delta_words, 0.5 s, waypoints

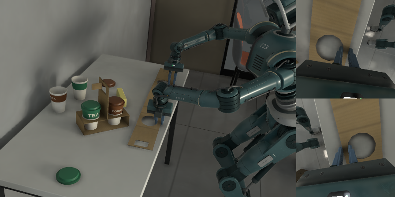R 217 885 1843, -5 95 -32, -98 2 20, 17. L 133 884 1414, 7 94 32, 98 -1 -18, 17. Base. Camera 900, 4 48 88, 100 -9 0

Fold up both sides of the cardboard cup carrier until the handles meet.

R up 3 tipnear 4 tipleft 1 close 5 L up 3 tipaway 4 tipright 1 close 5 B500500500
